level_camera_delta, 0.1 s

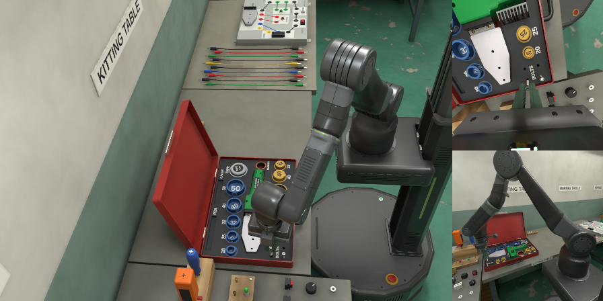R 26 1114 678, 0 100 1, 95 0 -30, 9. Base. Camera 1191, -7 72 69, 100 9 0

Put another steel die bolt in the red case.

R501506501500500500492 B500500500
